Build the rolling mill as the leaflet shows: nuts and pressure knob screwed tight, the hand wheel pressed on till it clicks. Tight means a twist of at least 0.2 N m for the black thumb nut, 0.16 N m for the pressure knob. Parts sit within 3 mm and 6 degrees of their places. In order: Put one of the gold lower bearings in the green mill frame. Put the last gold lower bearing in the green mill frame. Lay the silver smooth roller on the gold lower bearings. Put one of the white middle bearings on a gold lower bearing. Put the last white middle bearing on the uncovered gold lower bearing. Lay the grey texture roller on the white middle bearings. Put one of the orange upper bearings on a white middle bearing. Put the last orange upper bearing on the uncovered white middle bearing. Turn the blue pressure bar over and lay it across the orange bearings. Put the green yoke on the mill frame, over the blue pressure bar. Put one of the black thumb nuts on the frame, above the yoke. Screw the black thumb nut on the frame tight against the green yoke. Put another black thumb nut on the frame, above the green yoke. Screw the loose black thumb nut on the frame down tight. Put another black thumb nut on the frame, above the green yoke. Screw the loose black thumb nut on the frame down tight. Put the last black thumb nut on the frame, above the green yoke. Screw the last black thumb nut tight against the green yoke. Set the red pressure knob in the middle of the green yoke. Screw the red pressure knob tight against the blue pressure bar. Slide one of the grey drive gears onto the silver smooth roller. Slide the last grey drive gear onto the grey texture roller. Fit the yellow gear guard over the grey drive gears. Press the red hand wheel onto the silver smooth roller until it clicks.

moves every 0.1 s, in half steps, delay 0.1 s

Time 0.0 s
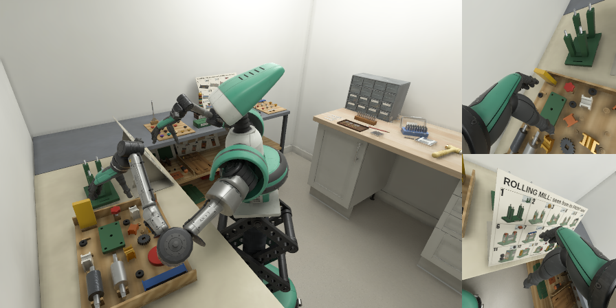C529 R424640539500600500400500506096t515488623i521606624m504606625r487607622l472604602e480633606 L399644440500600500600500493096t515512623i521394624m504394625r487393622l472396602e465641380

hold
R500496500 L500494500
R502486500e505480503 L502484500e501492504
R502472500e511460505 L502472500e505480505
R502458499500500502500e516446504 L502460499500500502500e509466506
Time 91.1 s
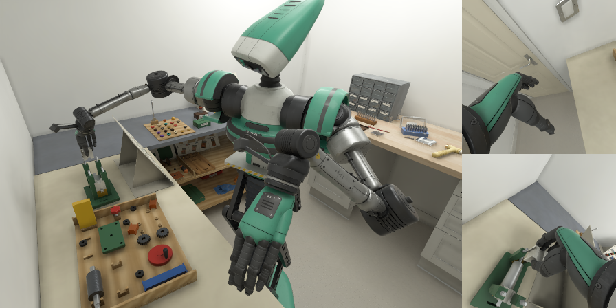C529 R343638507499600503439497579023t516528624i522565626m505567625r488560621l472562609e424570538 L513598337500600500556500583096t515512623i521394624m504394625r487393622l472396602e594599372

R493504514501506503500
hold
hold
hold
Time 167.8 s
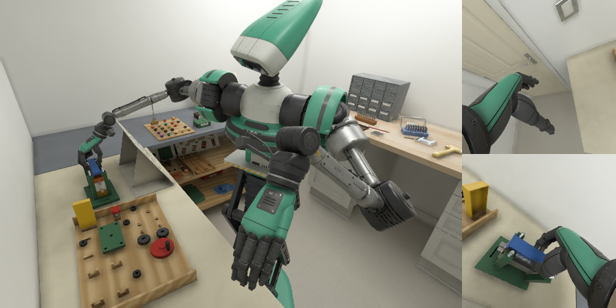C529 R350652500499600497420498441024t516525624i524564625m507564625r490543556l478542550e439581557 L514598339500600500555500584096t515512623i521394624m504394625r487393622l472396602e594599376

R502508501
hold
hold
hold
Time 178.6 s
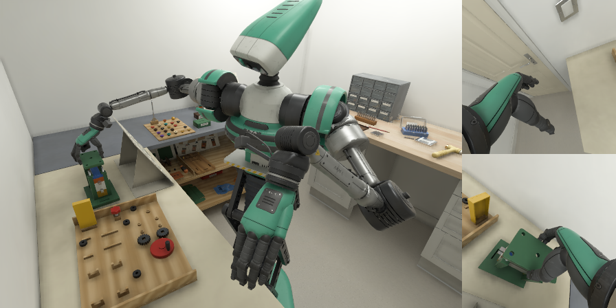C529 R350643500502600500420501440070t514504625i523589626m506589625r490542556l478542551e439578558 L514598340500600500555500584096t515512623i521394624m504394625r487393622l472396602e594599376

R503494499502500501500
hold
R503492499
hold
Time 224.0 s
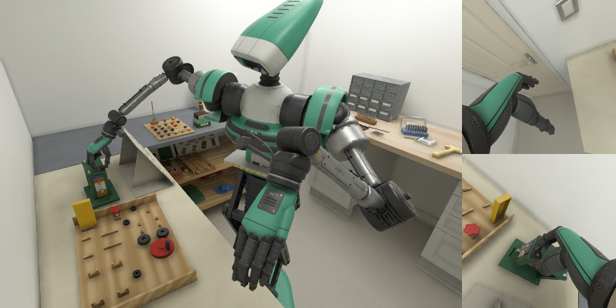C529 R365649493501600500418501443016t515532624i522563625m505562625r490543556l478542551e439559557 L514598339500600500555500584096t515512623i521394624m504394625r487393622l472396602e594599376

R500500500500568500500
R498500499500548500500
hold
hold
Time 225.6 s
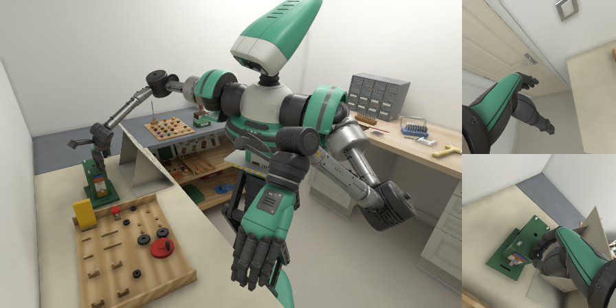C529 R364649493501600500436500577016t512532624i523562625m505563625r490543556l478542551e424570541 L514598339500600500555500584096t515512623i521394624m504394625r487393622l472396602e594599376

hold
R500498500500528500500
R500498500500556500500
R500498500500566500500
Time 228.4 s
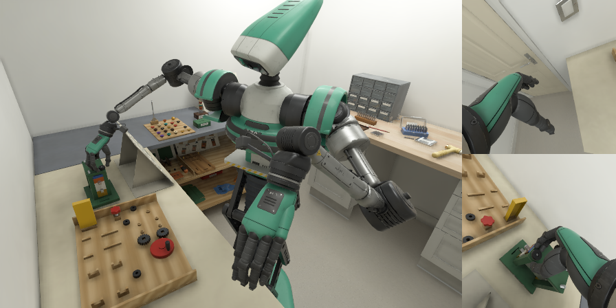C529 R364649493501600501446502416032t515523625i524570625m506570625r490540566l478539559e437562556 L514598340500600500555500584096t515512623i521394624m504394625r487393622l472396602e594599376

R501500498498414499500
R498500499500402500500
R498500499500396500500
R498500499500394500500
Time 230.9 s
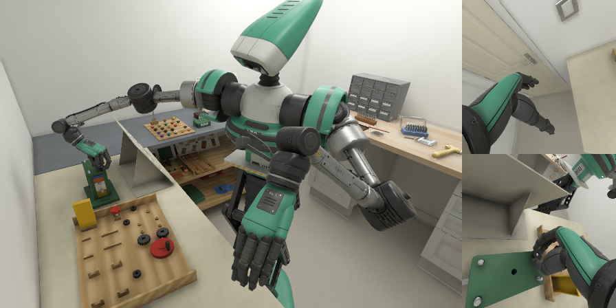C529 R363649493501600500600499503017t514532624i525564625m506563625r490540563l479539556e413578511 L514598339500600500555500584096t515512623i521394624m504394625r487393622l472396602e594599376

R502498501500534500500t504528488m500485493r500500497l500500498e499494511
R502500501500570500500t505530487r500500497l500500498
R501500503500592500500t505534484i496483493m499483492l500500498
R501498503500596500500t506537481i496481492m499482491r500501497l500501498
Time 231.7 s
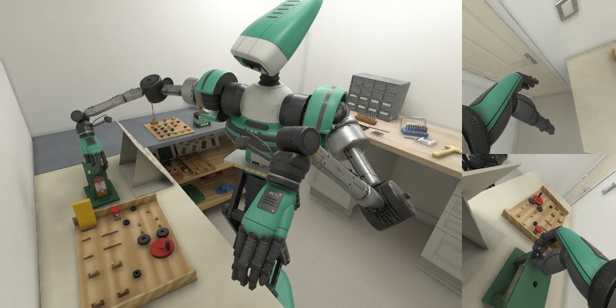C529 R364649494501600501557500418015t511533623i526562625m505564625r490541557l478541551e419574533 L514598340500600500555500584096t515512623i521394624m504394625r487393622l472396602e594599376

hold
Rt513539479m500479489r500502499
R501498498t511532486i496484494m500483492r500501499
R500498500500502500500t504513496i498494498m498493497
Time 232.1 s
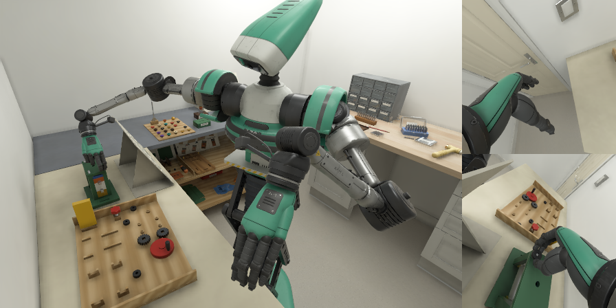C529 R364649493501600500553499415016t511532624i525562625m510563625r490543556l478542551e421573536 L514598339500600500555500584096t515512623i521394624m504394625r487393622l472396602e594599376

Rt499500500i500501500m496500500r500499501
Rt499500500i500501500m499501500
Rt500499500i500502500m499501500
R500500500502498501500t500499500i500502500m499502500
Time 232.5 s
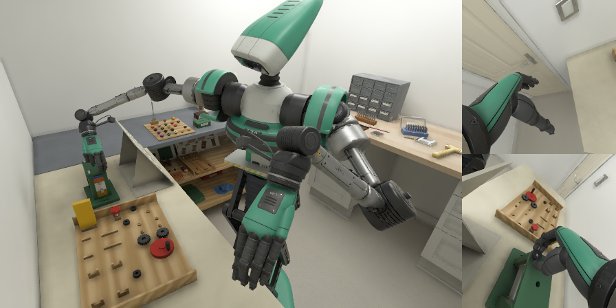C529 R364649494501600500552499415021t510529624i525564625m507566626r490542557l478542551e421573536 L514598340500600500555500584096t515512623i521394624m504394625r487393622l472396602e594599376

Rt501495500i500505500m499504500l500500501
R500500500500500500500t503493500i500506500m500506500r500499504l501498503
Rt504495500i499504500m500503500l501497503
Rt503498500i499501500r500497504l500499502
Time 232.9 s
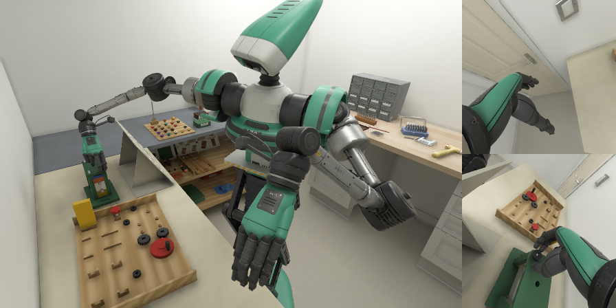C529 R364649493501600500553500415031t512524624i525569625m506571626r490541559l478540553e421573536 L514598339500600500555500584096t515512623i521394624m504394625r487393622l472396602e594599376

Rt502504500i499498500m500497499r500499506l500499506
Rt501506500i499496500m500495499
Rt501505500i500496500m500495500
Rt501504500i500496500m500496500r500501501
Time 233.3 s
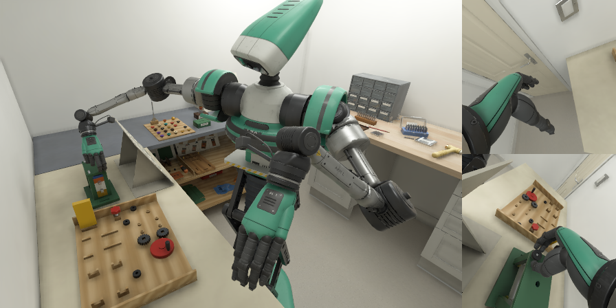C529 R364649493501600500553500415025t514527624i524567625m506567625r490540565l478539559e421573536 L514598339500600500555500584096t515512623i521394624m504394625r487393622l472396602e594599376

Rt500504500i500496500m500496500
Rt500501500i500496500m500498500
Rt501505499i499498500m500498499
Rt502521493i498491497m500491496r500500498l501501498
Rt504535484i497484493m500484492r500500497
R502498501500512500500t505540480i497480492m499481491r500500497l501500497
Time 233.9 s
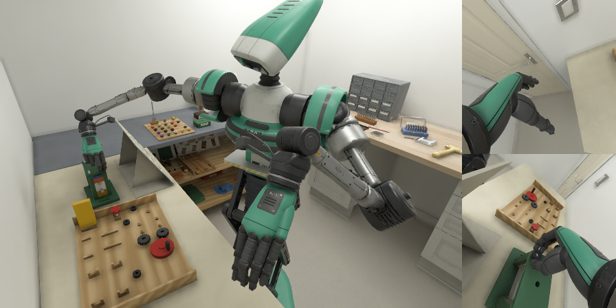C529 R364649493501600500553500415019t515530624i523564625m506564625r490540566l479539559e421573536 L514598339500600500555500584096t515512623i521394624m504394625r487393622l472396602e594599376

R503498499500526500500i497480492m499480491r500500497l500500497
R503496499500534500500r500500497
R501496498500536500500m500481491r500500497l501500498
R501498498500536500500r500500497l501501498e524496532
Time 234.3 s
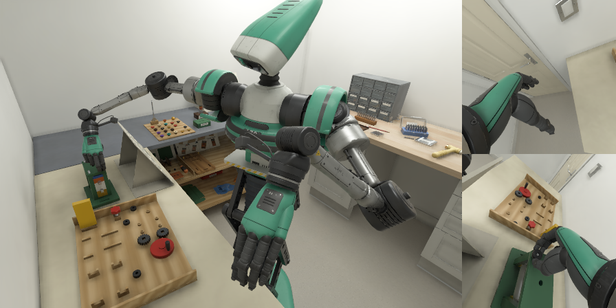C529 R364649494501600500539500408016t513532624i523563625m506563625r490540561l479540555e423572540 L514598340500600500555500584096t515512623i521394624m504394625r487393622l472396602e594599376

R499498497499536502500
R498498499499536502500t511538480i498482493m499480490r500501497l500500498
R498496499499536502500l500500498
R496498498500536500500
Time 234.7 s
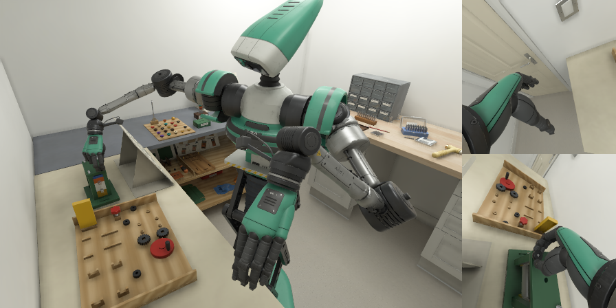C529 R364649494501600500514500401015t509532623i523561624m507564625r490540559l479540553e428571547 L514598340500600500555500584096t515512623i521394624m504394625r487393622l472396602e594599375

R498498499500536500500t514538480r499501499l500501499e524496528
R498496499500538500500
R498498499499538502500t516538480m498479489r500501499l500501499
R498498499499536502500
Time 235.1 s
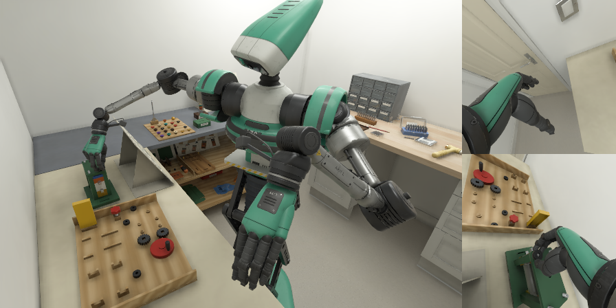C529 R365649493501600500489500401014t508533623i525560624m507564625r490541557l479541551e433569552 L514598339500600500555500584096t515512623i521394624m504394625r487393622l472396602e594598376

R498496499502534501500t518538480r500502499
R496496498502524501500
hold
Rt519538480m500479490
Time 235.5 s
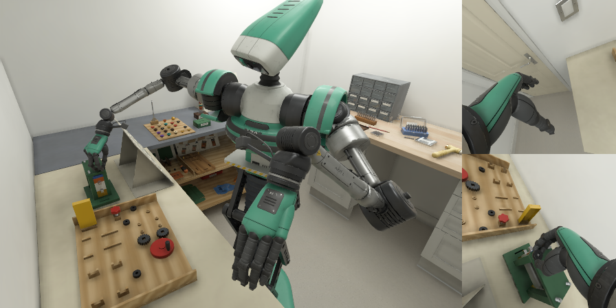C529 R365649493501600500467501406014t508533623i525560624m505564625r490543556l478541551e436567555 L514598339500600500555500584096t515512623i521394624m504394625r487393622l472396602e595599376

hold
Rt516532485i496486494m500483492
R498496499500504500500t507513496i498495498m499493497
Rt499500500i500501500m499500500
Rt500499500m499501500
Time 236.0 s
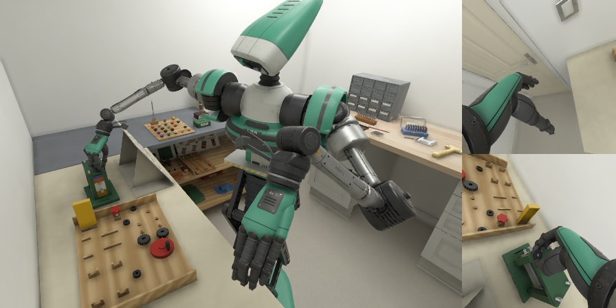C529 R365649493501600500466500406015t508532623i525560624m506564625r490543556l478541551e436567555 L514598340500600500555500584096t515512623i521394624m504394625r487393622l472396602e594599376

R497498501t501499500i500502500m500502500
Rt501499500i500502500m500502500
R500500500500498500500t502495500i500505500m500505500r500499501l500500501
Rt505493500i499507500m500505500r500498504l500499503
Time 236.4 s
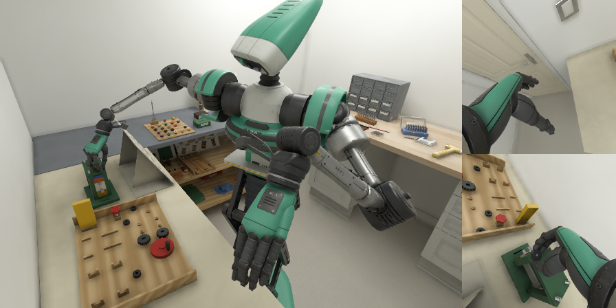C529 R364649493501600500465500406020t507529623i526563625m505566625r490543556l478541551e436567555 L514598339500600500555500584096t515512623i521394624m504394625r487393622l472396602e594598376

Rt506495501m501503500r500499503l501497504
Rt505498501i499502501m501500500r500498506l501498505
Ri499500501r500499504l500499503
Rt502505500i499497500m500496500r500499506l500500505
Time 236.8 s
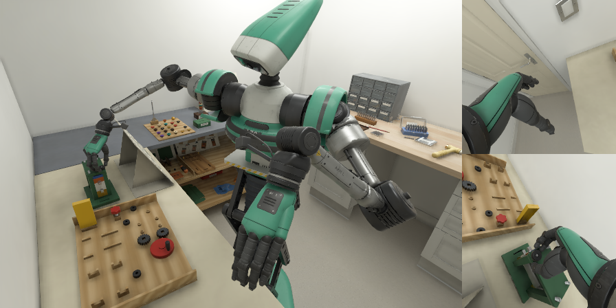C529 R364649493501600500466500406032t513523624i525570625m506570625r490541560l479539555e436567555 L514598339500600500555500584096t515512623i521394624m504394625r487393622l472396602e594599376

Ri499495500m500496500
Rt501505500i500495500m500496500
Rt500504500i500496500m500496500
Rt500499500i500495500m500496500
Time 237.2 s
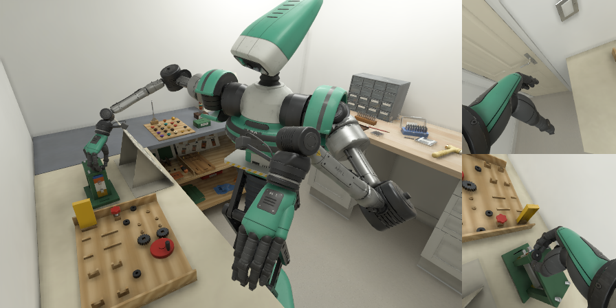C529 R364649493501600500466500406023t515527624i524565625m506566625r490540566l478539560e436567555 L514598339500600500555500584096t515512623i521394624m504394625r487393622l472396602e594599376

R500500500i500495500m500495500
Rt501507498i499497499m500498499
Rt503525492i498491496m500491496r500500498l500500498
R501500503500508500500t505539483i497484493m499485492r500500497l501500497
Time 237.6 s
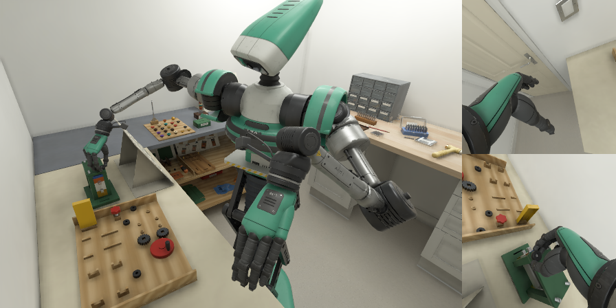C529 R364649493501600500466500406020t515528624i524562625m506563625r490540566l478539560e436567555 L514598339500600500555500584096t515512623i521394624m504394625r487393622l472396602e595599376

R501500503500520500500t505541480i497481492m499482491r500500497
R499500502502530501500i497480492m499481490r500500497l501501497
R500500500502536501500m499480490r500500497
R500500500500536500500r500500497l501500498
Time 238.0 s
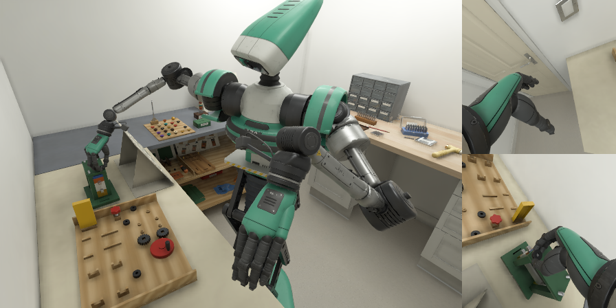C529 R365649493501600500452501412016t514531624i524562625m507564625r490540562l479540556e437565556 L514598339500600500555500584096t515512623i521394624m504394625r487393622l472396602e595599376

R499498502500536500500r500500497l500500498
R497498501500536500500
R496498503500536500500t511538481r500501497l500500498
R496498503502536501500e496464487
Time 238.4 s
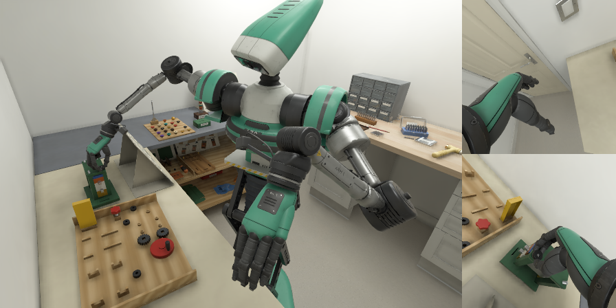C529 R365649493501600500431501428015t509532623i524560625m505564625r490540559l479540554e437558555 L514598339500600500555500584096t515512623i521394624m504394625r487393622l472396602e595599376

R496498503502536501500t514538481m500479489l500501498
R496498503500538500500
R496498504500538500500t517538481r499501499
R496498503499538502500m505482491l500501499
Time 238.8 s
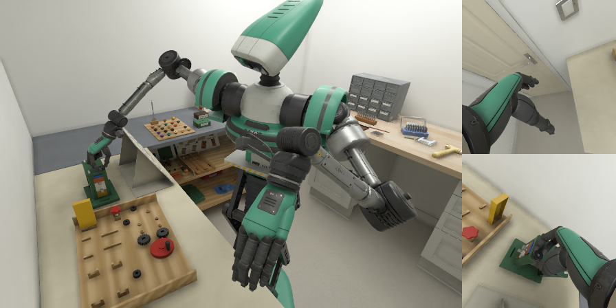C529 R365649493502600500415501447011t506534622i525559624m499561624r490541557l478541551e436552553 L514598339500600500555500584096t515512623i521394624m504394625r487393622l472396602e594599376

R496498504501538503500
R496498504502532501500t520536481i495482492r500502499
R496498503502520501500
hold
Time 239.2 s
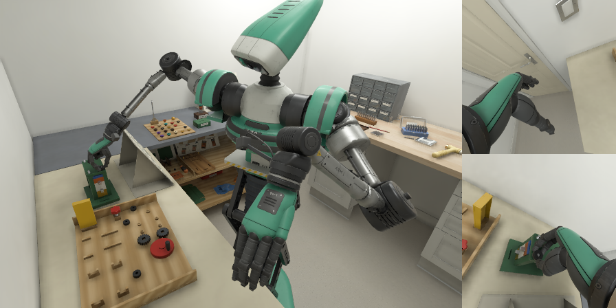C529 R365649493501600500406501467011t505535622i525559624m502563625r490543556l478541551e437554554 L514598339500600500555500584096t515512623i521394624m504394625r487393622l472396602e594599376

R496498504t522537480i495481491m503479489
hold
R496498504501502498500t514522493i497489496m500487495
Rt497503499i500495499m494499500
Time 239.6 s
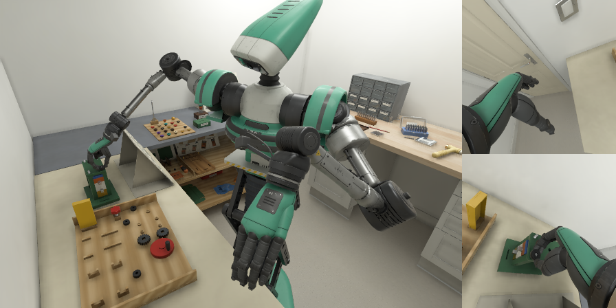C529 R364649494500600500405500469014t510533623i524563625m510561624r490543556l478541551e437555554 L514598340500600500555500584096t515512623i521394624m504394625r487393622l472396602e594599376

R504494496t495501499i501497499m495503501
R502486496t496500499i500498499m498504501
R501472498t499499499i500499499m499504500
R502456501t500498499i500501499m498503499
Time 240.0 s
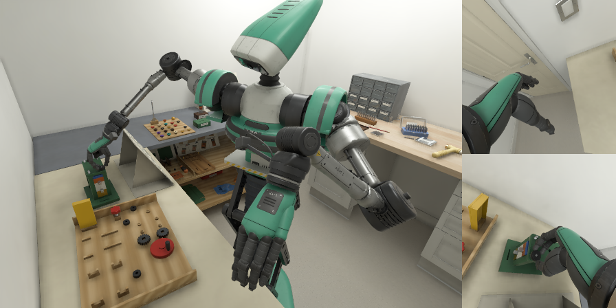C529 R365647493501600500405501469016t504532622i525562625m503564625r490543556l478541551e437554554 L514598339500600500555500584096t515512623i521394624m504394625r487393622l472396602e594599376

R502456501t504491501i500508500m500509500r500499502l500499501
R500472500t507491502i499508501m502508501r500498506l501498505
Rt508493502i499506501m503504501r500498504l500499504
Rt506497501r500497504l501499506
